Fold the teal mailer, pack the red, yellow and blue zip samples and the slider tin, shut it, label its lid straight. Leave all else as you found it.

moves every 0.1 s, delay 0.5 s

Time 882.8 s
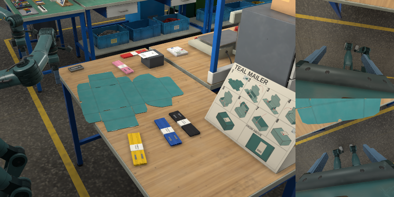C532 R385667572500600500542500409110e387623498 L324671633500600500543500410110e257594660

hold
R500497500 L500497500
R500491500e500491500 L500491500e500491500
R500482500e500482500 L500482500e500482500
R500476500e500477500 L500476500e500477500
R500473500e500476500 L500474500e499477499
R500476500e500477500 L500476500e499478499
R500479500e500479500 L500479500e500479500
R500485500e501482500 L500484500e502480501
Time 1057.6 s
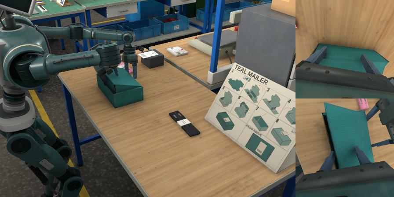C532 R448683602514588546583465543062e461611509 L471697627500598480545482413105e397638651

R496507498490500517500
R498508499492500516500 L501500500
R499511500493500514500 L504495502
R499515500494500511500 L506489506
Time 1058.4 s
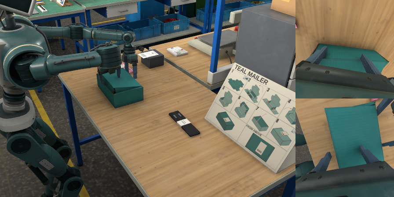C532 R447686602490594533589494546098e462615512 L471696627500598480545482413105e397638651

L464482533e465493536
L460489531e461495534
L457492530e458498531
L455493530e457497528
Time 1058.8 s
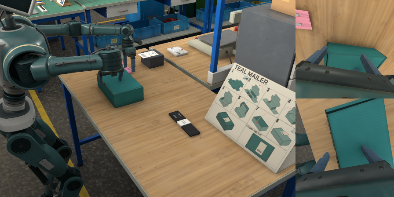C532 R447689602485594532589499546100e462618513 L465687638501598481545482413105e391634661

L455494529
L459494527
L475497517
L491499506
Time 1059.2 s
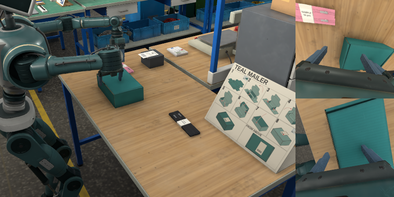C532 R447689602485594532589498546100e462618513 L448680651501598481545482413105e374632675

hold
hold
hold
hold
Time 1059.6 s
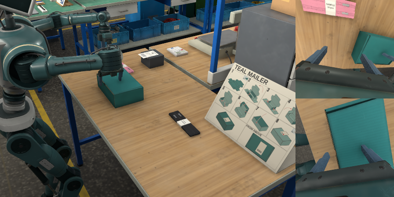C532 R447689602486594532589498546100e462618513 L432677662501598481545482413105e358631683

L502501501
hold
hold
L501501501
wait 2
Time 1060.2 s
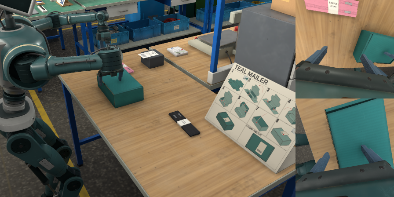C532 R447689602486594532589498546100e462618513 L432677662500598480545482413105e358631683

R500494500498500502460e499493503 L511500506509511497460
R503484499497500501460 L521499512519522493460
R518481494494500498460 L526497514524526491460
R534486486489500495500 L525496514524526491460
R542490484487500493500 L525497514523526491460
R545492483486500492460 L526498515523526491464e505494498
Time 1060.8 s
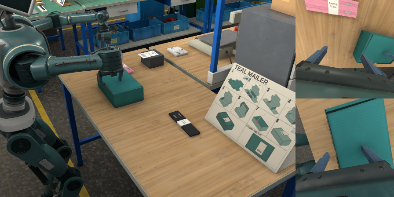C532 R447689602485594531589499546101e462617513 L433678662500598482544483412105e359631683

R545492483485500492460 L526498516524526491500e503493499
R541492485486500493460 L526498515524526491500
R525495491492500495460 L528500516523526491500
R510498496497500498460 L530502518523527491500
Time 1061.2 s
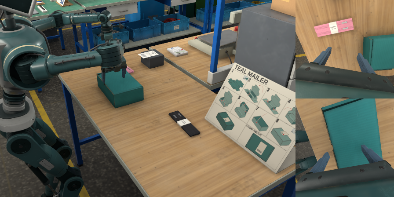C532 R456683598489597520589501546093e461612514 L443676668512599513507512401072e365629681

R501500499499500499460 L530504518523527491500
R500500500500500500460 L530504518523526491500
R500500501500500500466 L530504519523526491500
L528503518522524491500
